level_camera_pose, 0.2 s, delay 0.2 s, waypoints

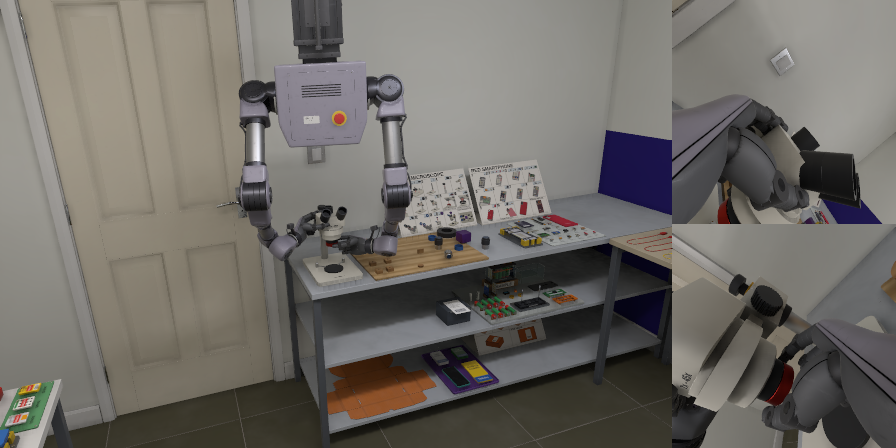R -47 728 1851, -96 0 -27, -27 13 96, 35, tips 15 12 124, 23 80 126, 5 44 64, -12 42 57, -28 40 52. L -81 620 1840, 95 -11 29, 31 18 -93, 74, tips 15 -5 125, 25 -97 126, 5 -91 126, -12 -43 56, -28 -40 51. Base. Camera 1639, -2 33 94, 100 5 0
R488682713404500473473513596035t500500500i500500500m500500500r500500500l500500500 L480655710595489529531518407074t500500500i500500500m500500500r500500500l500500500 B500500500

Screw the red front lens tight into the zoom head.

R488682712411499545545513588037t500499500i500501500m500500508r500498507l500498506 L480655710595489529531519407059t503455491i502512502m498525496 B500501500
